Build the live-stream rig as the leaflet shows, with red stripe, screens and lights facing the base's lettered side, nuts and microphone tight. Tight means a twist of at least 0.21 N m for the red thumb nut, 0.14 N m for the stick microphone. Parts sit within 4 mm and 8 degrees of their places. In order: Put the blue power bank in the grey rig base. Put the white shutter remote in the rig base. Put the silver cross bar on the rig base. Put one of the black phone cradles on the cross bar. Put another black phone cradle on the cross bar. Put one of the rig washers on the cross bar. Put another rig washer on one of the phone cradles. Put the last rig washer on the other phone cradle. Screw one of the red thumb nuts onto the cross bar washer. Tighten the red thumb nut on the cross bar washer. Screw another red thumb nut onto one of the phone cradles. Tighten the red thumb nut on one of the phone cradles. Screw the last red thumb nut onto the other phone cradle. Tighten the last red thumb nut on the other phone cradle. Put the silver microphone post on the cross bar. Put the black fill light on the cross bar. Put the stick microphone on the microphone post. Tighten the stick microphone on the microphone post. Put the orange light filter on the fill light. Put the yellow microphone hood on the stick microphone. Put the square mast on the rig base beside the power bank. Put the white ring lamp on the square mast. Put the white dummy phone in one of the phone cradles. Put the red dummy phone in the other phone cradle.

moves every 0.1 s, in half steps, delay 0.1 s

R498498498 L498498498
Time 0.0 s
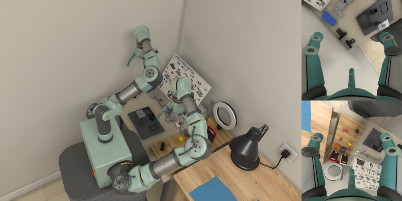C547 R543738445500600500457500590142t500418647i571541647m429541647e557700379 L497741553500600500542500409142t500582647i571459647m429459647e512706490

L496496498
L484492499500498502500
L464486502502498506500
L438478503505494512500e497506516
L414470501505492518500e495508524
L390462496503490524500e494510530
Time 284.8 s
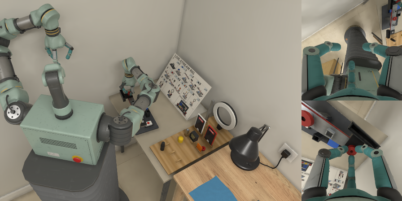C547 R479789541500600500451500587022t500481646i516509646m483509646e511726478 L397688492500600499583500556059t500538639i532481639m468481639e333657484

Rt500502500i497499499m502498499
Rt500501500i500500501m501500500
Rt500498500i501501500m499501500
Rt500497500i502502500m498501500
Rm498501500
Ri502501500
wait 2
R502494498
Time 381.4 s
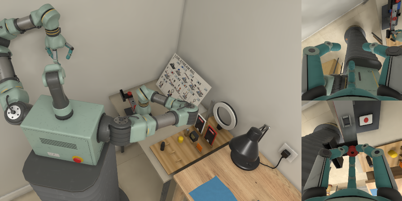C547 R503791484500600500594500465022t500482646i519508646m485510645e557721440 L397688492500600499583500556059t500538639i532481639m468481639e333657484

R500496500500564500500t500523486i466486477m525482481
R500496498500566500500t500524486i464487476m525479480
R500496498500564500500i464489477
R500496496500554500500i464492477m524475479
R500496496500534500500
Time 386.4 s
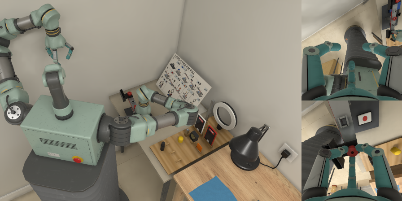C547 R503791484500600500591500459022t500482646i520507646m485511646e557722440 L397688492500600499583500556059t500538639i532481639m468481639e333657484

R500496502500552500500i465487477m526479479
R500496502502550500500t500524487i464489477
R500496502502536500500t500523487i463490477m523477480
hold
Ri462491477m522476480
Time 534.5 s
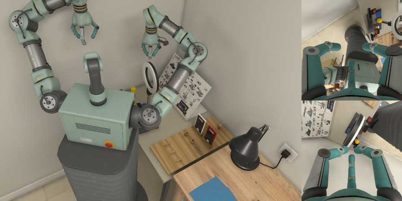C547 R510695520503600502411503455020t500481645i515508644m485509645e561662480 L428668510500600499583500555059t500538639i532481639m468481639e367640491

hold
hold
B497502503
B488510511
B475520523
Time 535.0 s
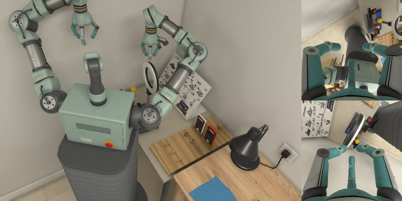C547 R509695521503600502411503454028t500478646i519511646m481511646e560661480 L427668510500600499583501556059t500538639i532481639m468481639e367640491

B464528533
R475488481 B457533539
B456534540
B460531536
R512502507500500502500 B469524528
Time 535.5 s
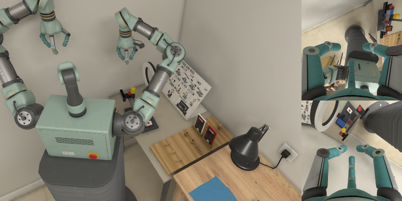C547 R474694507503600503418504443028t500478646i519511646m481511646e535661476 L394668486501600500575499566059t500538639i532481639m468481639e341640464

B482514517
R527508519
hold
hold
hold
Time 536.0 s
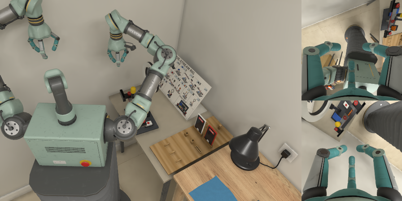C547 R469696505502600502420503440028t500478646i519511646m481511646e525662472 L390668481500600499573501569059t500538639i532481639m468481639e333640452

hold
hold
hold
hold
hold
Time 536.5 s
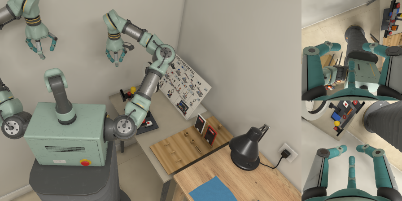C547 R465694503502600503420504440028t500478646i519511646m481511646e524661473 L386668478501600500572500569059t500538639i532481639m468481639e331640450

hold
hold
hold
R533496488500500498500
R573496484500502498500
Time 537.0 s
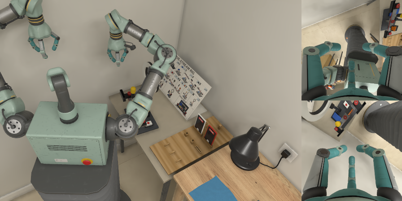C547 R467695504502600503420503440028t500478646i519511646m481511646e524662473 L388668480500600499572501569059t500538639i532481639m468481639e332640451

R613498484500502496500 L500498496
R631498485498504496500
R639498487
R641498484498502496500
R639498483500502494500
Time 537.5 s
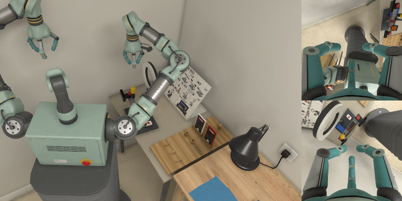C547 R491695502504600502419504441028t500478646i519511646m481511646e539661462 L388668480500600499572500569059t500538639i532481639m468481639e332640451

R635498481500502494500
R633496483498504494500
R633496483498504494500
R635496485498504494500
R637498483498502494500
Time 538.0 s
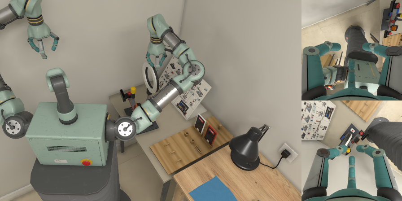C547 R521695499508600500418506443028t500478646i519511646m481511646e553662446 L388668480500600499572500569059t500538639i532481639m468481639e332640451

R637498483498502494500
R637498483500502492500
R635498483500502492500
R633496483500502494500
R633496483498502494500
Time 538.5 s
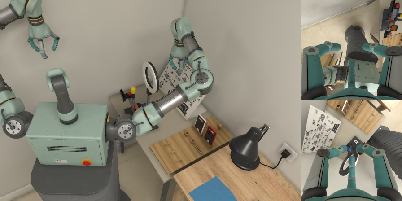C547 R551695496511599499418509444028t500478646i519511646m481511646e561662433 L388668480500600499572501569059t500538639i532481639m468481639e332640451

R633500483498504494500
R631512483498504492500
R625532483500504492500
R605562486500502492500
R583590488500502492500
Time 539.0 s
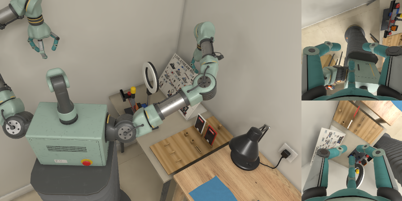C547 R579699493515599497417511446028t500478646i519511646m481511646e564664428 L388668480500600499572500569059t500538639i532481639m468481639e332640451

R556612491498504492500
R534624492
R520632495500504494500
R514634495500502494500
R514634495500502494500
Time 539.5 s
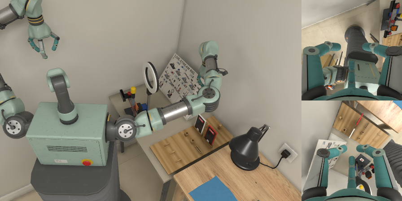C547 R590724491519598495416514448028t500478646i519511646m481511646e570678425 L388668480500600499572501569059t500538639i532481639m468481639e331640451

R514632493500502496500
R514634493500502496500
R514634495500502496500
R514634495500502494500
R514630495500504496500
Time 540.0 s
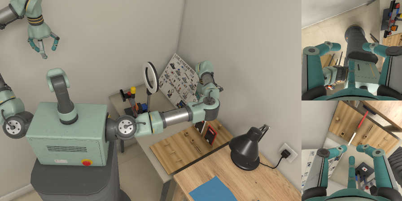C547 R594754491523597494416516449028t500478646i519511646m481511646e573691424 L388668480500600499572500569059t500538639i532481639m468481639e331640451

R512620495
R508604496502502498500
R502580496
R500556496502500498500
R498530498
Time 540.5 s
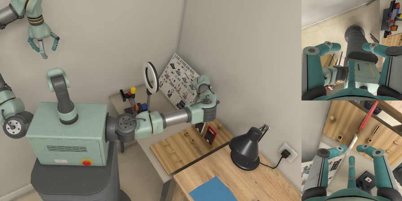C547 R596777491525597493415518450028t500478646i519511646m481511646e572698427 L388668480500600499572501569059t500538639i532481639m468481639e331640451

hold
R498500498
hold
hold
R498496496
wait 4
R496494498
hold
hold
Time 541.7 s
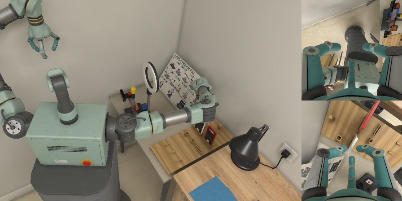C547 R596780491525597493415519450028t500478646i519511646m481511646e572700428 L388668480500600499572501569059t500538639i532481639m468481639e331640451

hold
R496512498
R496530498500498500500
R496544498e493510524
R496546498500496500500
R496544498500496500500
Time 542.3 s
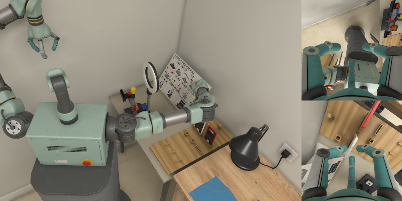C547 R596784491525597493416518449028t500478646i519511646m481511646e572701429 L388668480500600499572500569059t500538639i532481639m468481639e331640451

R496540498
R498526496500498500500
hold
hold
hold
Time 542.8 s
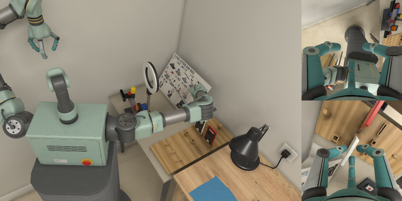C547 R596792491525597494417518448028t500478646i519511646m481511646e571703432 L388668480500600499572501569059t500538639i532481639m468481639e331640451

Rt500504500i497498500m503498500
Ri496497500
Rt500504500m504498500
Rt500504500i496497500m504498500
Rt500504500i496498500m504498500
Rt500504500i496498500m504497500
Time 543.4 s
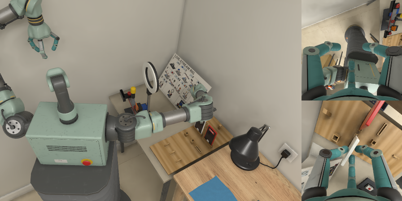C547 R595792491525597494417518448019t500483646i515508647m485509646e571703432 L388668480500600499572501569059t500538639i532481639m468481639e331640451

Rt500504500i495498500m504497500
Rt500499500i495497500m504497500
Rt500499500i500500499m504497500
Rm505497499
Rm505497500
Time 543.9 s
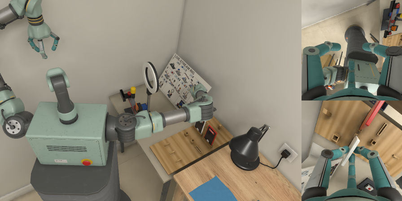C547 R595792491525597494417518448011t500484647i510506647m489506647e571703432 L388668480500600499572501569059t500538639i532481639m468481639e331640451

Rm505497499
Rt500502499m501498499
Rt500507497i494496498m505496496
Rt500511495i489493494m510493492
Rt500513494i486492492m514490490
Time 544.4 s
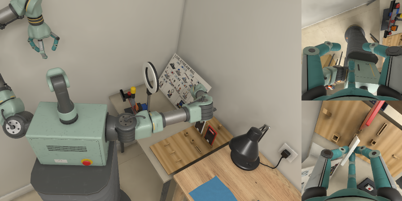C547 R595792491525597494417518448009t500484647i511507646m493505647e571703432 L388668480500600499572501569059t500538639i532481639m468481639e331640451

Ri489493493
hold
hold
R498478498
R498460498
R498436498
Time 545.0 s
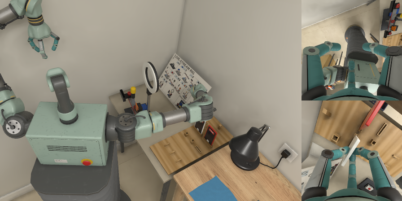C547 R595792491525597494417518448004t500486646i507505644m495505645e571703432 L388668480500600499572501569059t500538639i532481639m468481639e331640451

R496420498
R486402495
R472388491
R453378486500502500500
R441372485
